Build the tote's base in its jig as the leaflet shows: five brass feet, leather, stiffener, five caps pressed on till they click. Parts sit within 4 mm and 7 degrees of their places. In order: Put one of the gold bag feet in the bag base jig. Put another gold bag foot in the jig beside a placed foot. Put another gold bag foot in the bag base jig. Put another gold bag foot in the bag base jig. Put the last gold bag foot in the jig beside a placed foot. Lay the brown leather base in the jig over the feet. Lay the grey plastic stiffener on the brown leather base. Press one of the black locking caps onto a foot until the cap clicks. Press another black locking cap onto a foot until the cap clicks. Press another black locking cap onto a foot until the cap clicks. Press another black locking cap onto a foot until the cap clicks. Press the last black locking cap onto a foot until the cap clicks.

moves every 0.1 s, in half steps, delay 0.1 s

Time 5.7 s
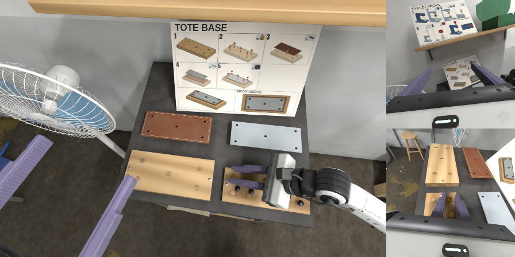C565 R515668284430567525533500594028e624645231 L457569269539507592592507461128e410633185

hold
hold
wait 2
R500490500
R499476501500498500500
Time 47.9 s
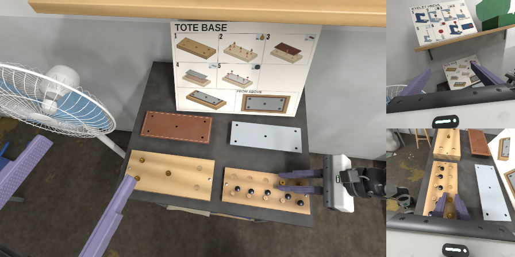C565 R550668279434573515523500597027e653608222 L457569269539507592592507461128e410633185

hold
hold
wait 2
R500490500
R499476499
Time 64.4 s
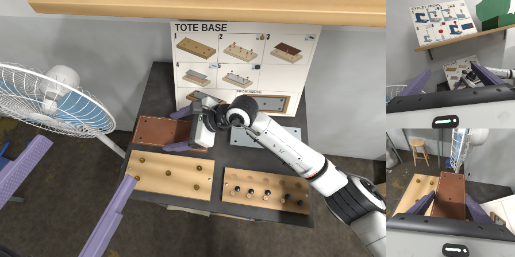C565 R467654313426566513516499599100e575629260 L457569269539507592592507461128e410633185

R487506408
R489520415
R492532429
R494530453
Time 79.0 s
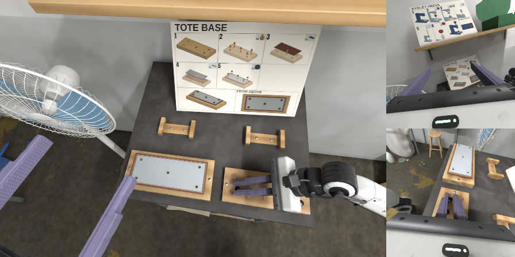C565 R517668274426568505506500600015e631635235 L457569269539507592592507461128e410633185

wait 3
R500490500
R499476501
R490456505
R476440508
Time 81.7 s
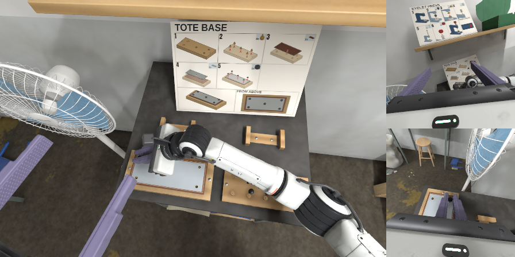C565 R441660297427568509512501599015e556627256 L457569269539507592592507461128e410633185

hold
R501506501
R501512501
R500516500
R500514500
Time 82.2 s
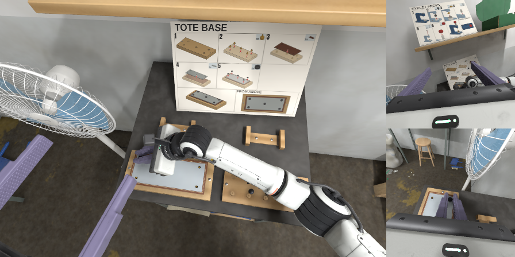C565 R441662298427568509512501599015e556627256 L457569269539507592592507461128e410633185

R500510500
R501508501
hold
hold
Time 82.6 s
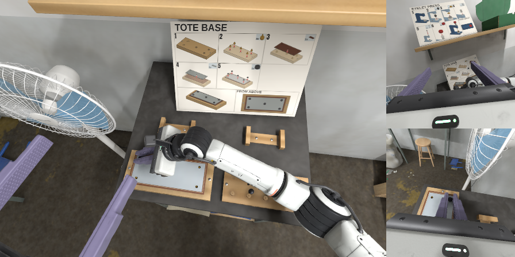C565 R441663298426567509512500599015e556628256 L457569269539507592592507461128e410633185

hold
R501516501e496510493
R501524501
R501528501
R503532500
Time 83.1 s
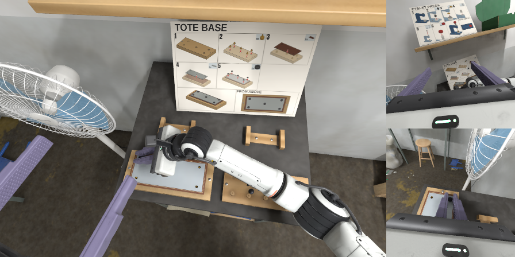C565 R441663298426566509512500599015e556629255 L457569269539507592592507461128e410633185

hold
hold
R503516500
R503506500
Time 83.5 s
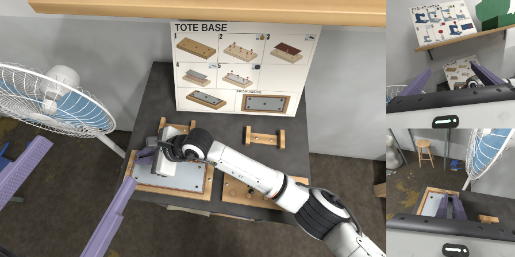C565 R441663298425566509512500599015e556630255 L457569269539507592592507461128e410633185

R501500501
R501496501500500497500
R501494501
R500494500
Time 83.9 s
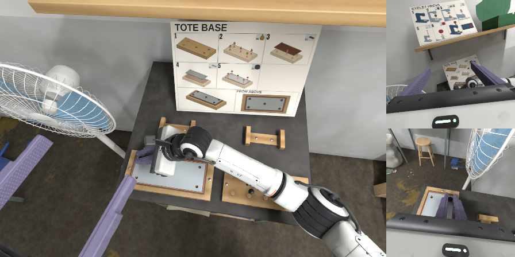C565 R441663298427568509512500599015e555629255 L457569269539507592592507461128e410633185

hold
hold
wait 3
R500502500
R500506500500500500510
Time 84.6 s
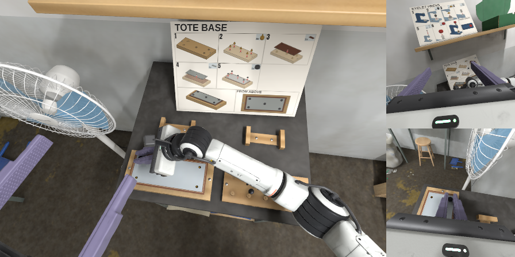C565 R441663298427568509512500599015e555628256 L457569269539507592592507461128e410633185

hold
hold
hold
hold
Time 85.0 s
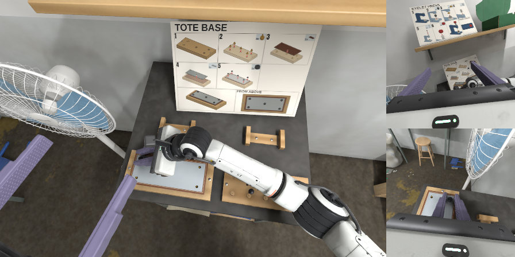C565 R441663298427568509512500599025e555629255 L457569269539507592592507461128e410633185

hold
R500490500
R503478500500500500503
R511462497500494500500
R524456492500488500500
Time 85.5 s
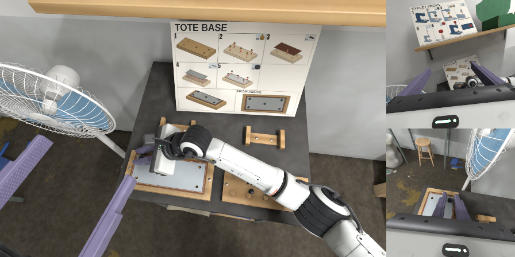C565 R441661298427568509512500599025e556628256 L457569269539507592592507461128e410633185

R550462484500484500500
R574476476500478500500
R591488470500474500500
R599492467499474499500
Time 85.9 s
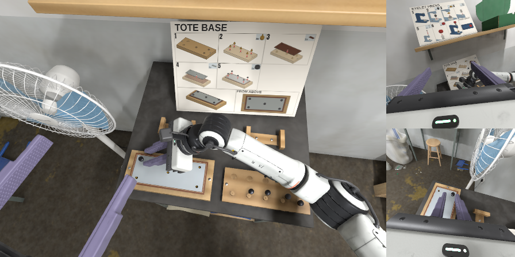C565 R454653294426568499498499600028e565628259 L457569269539507592592507461128e410633185

R601496466499476499500
R602498467499474499500e575516493
R604500466499474499500
R604500466499474499500
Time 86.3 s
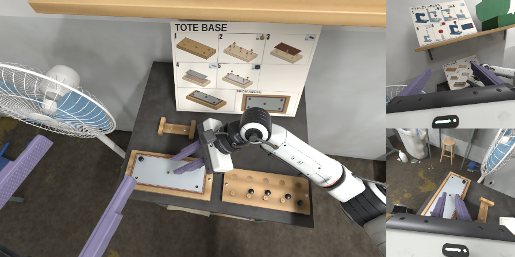C565 R477652287428568486480499598028e583631259 L457569269539507592592507461128e410633185

R604502466499474499500
R602504467499474499500
R602506467499474499500
R602508467499474499500
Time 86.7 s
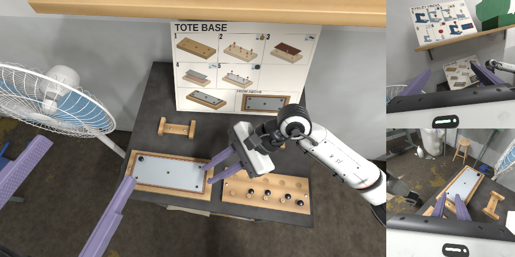C565 R499652280432568473462499593028e599632257 L457569269539507592592507461128e410633185

R602512467500474497500
R598518469499474499500
R581530472499474499500
R560544480499478499500
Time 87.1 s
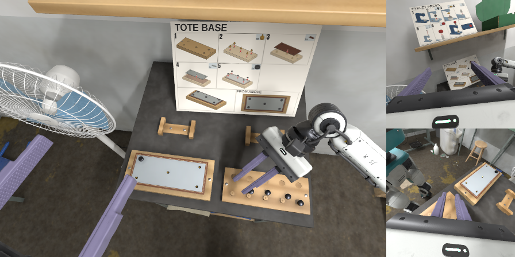C565 R521655273439569461446499584028e613631252 L457569269539507592592507461128e410633185

R534556490499484499500
R514556497
R503544497
R500528500501498499500
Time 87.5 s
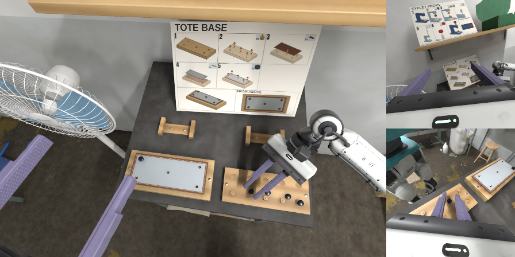C565 R527666271443569455438500578028e617633249 L457569269539507592592507461128e410633185

R500512500
hold
R500500500
hold
hold
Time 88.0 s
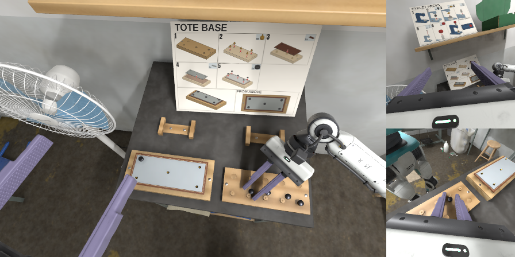C565 R527669271444569455437500578028e616634248 L457569269539507592592507461128e410633185

R499500501500500500472
hold
R500500500
hold
hold
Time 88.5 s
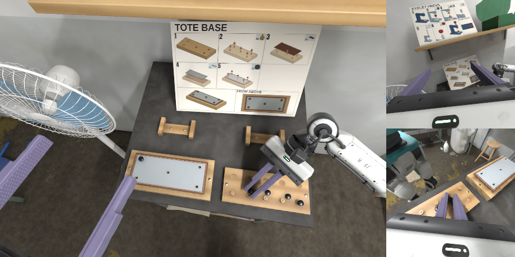C565 R527669271444569455437500578016e616634248 L457569269539507592592507461128e410633185

hold
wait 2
R500490500
R500476500500502500500
R490456502500504500500
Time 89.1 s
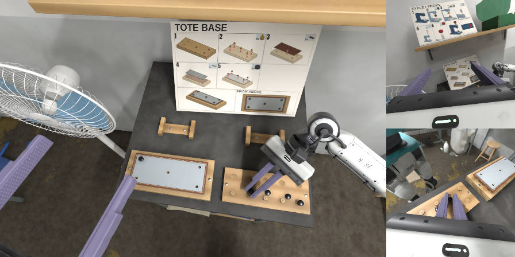C565 R527667271444569455437500578015e616634248 L457569269539507592592507461128e410633185

R475440504500508500500
R449442507500514500500e472496518
R427454511499518501500
R410470511499518501500
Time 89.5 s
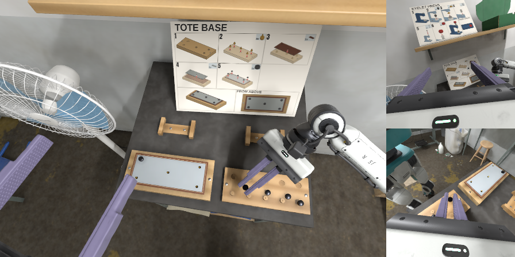C565 R521657272441570459443500582015e614632251 L457569269539507592592507461128e410633185

R403484513500518500500
R401492514501520501500
R400494516501520501500
R400498516501520501500
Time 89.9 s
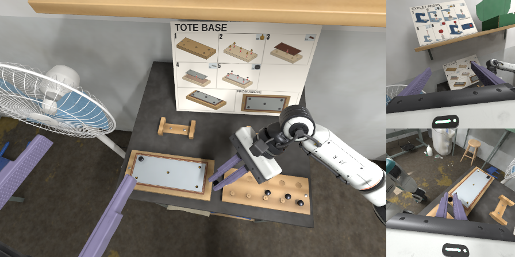C565 R498652275435569468456500590015e601632256 L457569269539507592592507461128e410633185

R400500513501520501500
R400500513501522501500
R400500516501522501500
R400504516500520500500
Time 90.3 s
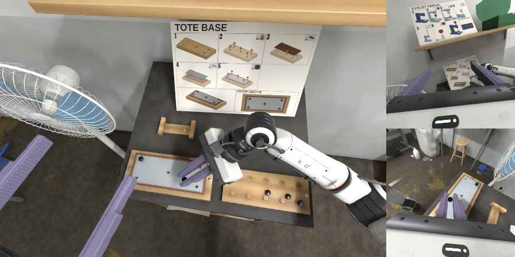C565 R476652278431569478470500595015e586632259 L457569269539507592592507461128e410633185

R401506514500520500500
R401508514501520501500e422494492
R403512516503520500500e422494487
R413524514503520500500
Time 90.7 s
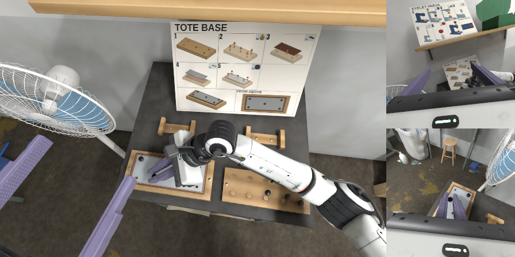C565 R454653281429569487483501599015e569629259 L457569269539507592592507461128e410633185

R425534512501518501500
R451534509501514501500
R473528505
R492516503500504500500
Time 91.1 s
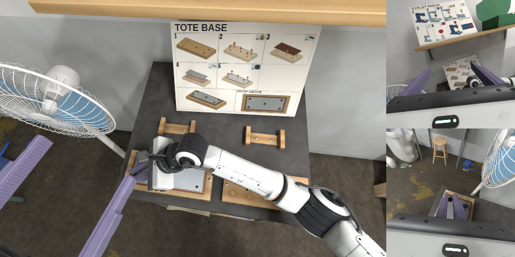C565 R440659282428569496495500600015e556628256 L457569269539507592592507461128e410633185

hold
hold
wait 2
R500508500
R500514500
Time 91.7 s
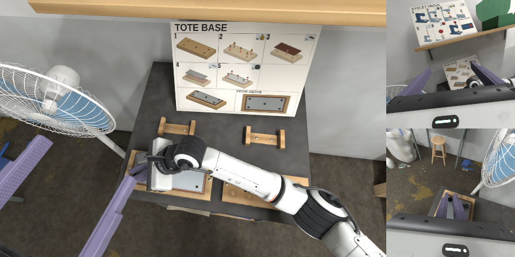C565 R439660283428569497496500600015e555629255 L457569269539507592592507461128e410633185

R500516500
R500514500
hold
R501508499
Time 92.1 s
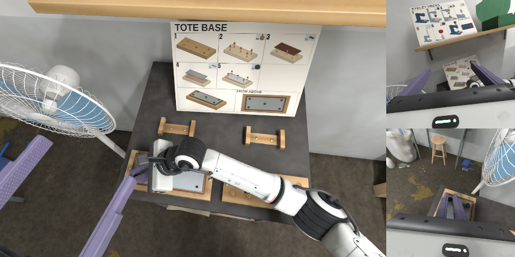C565 R439663283428569497496500600015e555630254 L457569269539507592592507461128e410633185

hold
hold
hold
R503516500
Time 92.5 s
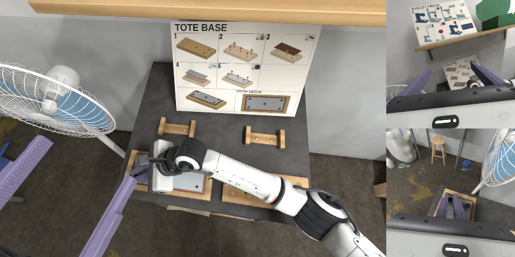C565 R439663283427569497496500600015e555630254 L457569269539507592592507461128e410633185

R503522500
R503528500
R503532500
R503530500
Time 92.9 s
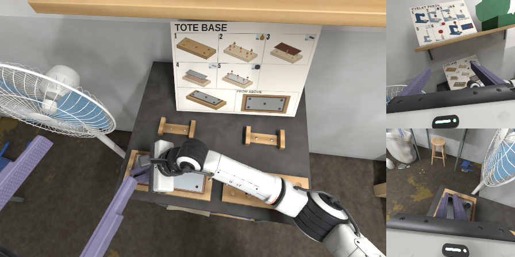C565 R439663282427568497496500600015e556631254 L457569269539507592592507461128e410633185

R503526500
R503516500
R503506500
R503500500
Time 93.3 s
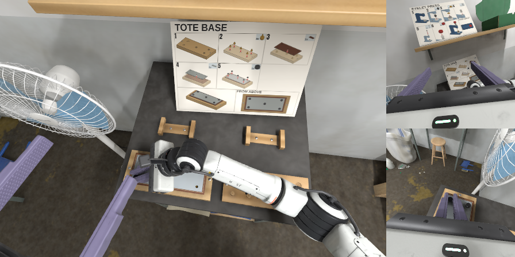C565 R439663283427568497496500600015e556631254 L457569269539507592592507461128e410633185

R503496500500500497500
hold
R500494500
hold
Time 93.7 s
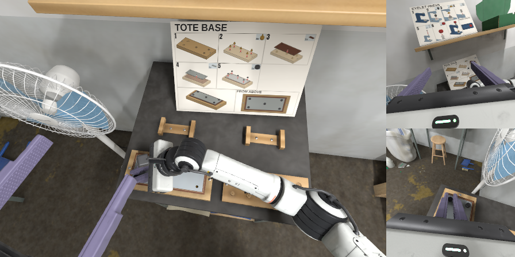C565 R439663283428569497496500600015e555630254 L457569269539507592592507461128e410633185

hold
hold
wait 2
R503502500
R501504501500500500510
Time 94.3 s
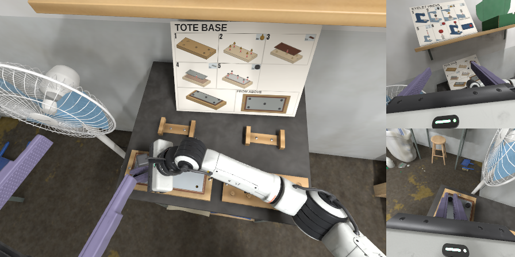C565 R439663283428569497496500600015e555630255 L457569269539507592592507461128e410633185

R500506500
hold
hold
hold
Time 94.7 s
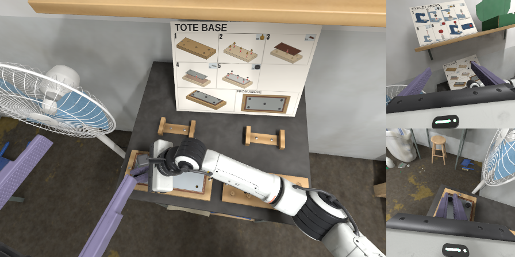C565 R439663283428569497496500600015e555630254 L457569269539507592592507461128e410633185

hold
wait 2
R500490500
R503478500500500500503
R513462498500498500500
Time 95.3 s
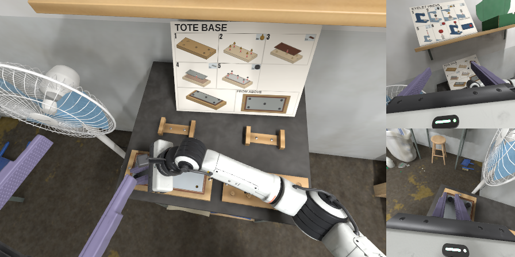C565 R439663282428569497496500600025e555630255 L457569269539507592592507461128e410633185

R525452496500494500500
R552460494500490500500
R576476489501488499500
R594486487499488499500e575520508
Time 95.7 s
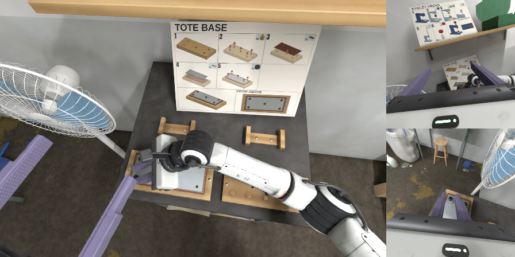C565 R445654282428569494492500600028e561628258 L457569269539507592592507461128e410633185

R601492486499488499500
R604496485499486499500
R604496485499486499500
R606498487500486497500
